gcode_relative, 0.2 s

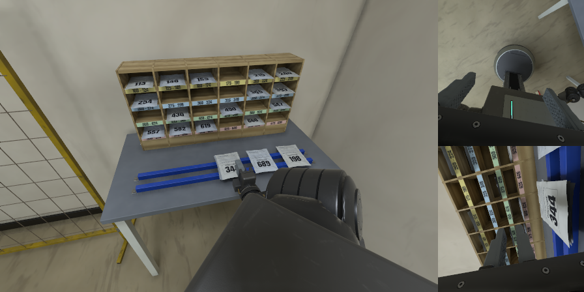R 313 -533 898, 72 -70 -1, -1 1 -100, 17. L 299 119 1289, 0 0 -100, 0 -100 0, 110. Base. Head -57 39. Camera 97 -71 1401, 43 -65 -63, -83 -55 0

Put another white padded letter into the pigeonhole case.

T1 G91 G1 X-8.2 Y3.9 Z-0.2 A-0.6 B0.0 C0.0 S16.7
